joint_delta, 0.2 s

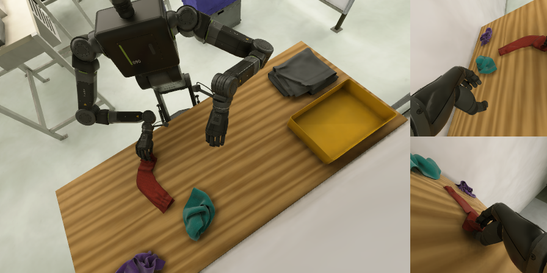R joints 31 33 -92 107 -40 -97 107, 395 -147 820, 56 -19 -81, 77 -26 59, 5, tips 15 36 124, 21 58 126, 4 54 125, -13 52 122, -28 57 109. L joints 53 56 -41 114 68 -77 14, 463 228 1068, 0 0 -100, -85 53 0, 45, tips 15 -17 125, 21 -77 125, 4 -77 125, -13 -76 121, -27 -79 109. Torso joints 374. Base. Camera 793 225 1786, -42 -5 -91, 18 97 -14

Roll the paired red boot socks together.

R501499501492501506504495t500503501i500494500m500495500r500495500l500494500 L500500500500500500500499t500500500i500501500m500499500r500500500l500500500 B500500500
